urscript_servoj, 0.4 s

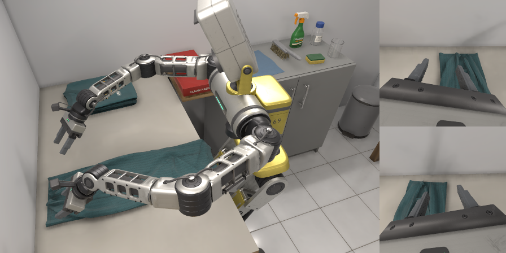R joints 88 25 -92 62 -100 42 22, 705 -111 923, 64 32 -69, 36 -93 -10, 68. L joints 99 32 -108 72 -99 39 37, 684 161 924, 66 -23 -72, -23 -97 10, 68. Torso joints 337. Base. Camera 423 779 1748, -18 -71 -68, -97 25 -1
servoj([1.5432, 0.4446, -1.5994, 1.0770, -1.7522, 0.7344, 0.3838]) # right
rq_move(97) # right
servoj([1.7239, 0.5618, -1.8929, 1.2530, -1.7220, 0.6757, 0.6507]) # left
rq_move(98) # left
set_torso([0.337])
set_base([0.000, 0.000, 0.0000])

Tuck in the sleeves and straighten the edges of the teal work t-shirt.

servoj([1.5404, 0.4269, -1.6094, 1.0739, -1.7824, 0.7222, 0.4200]) # right
rq_move(104) # right
servoj([1.7148, 0.5379, -1.8992, 1.2364, -1.7487, 0.6625, 0.6731]) # left
rq_move(114) # left
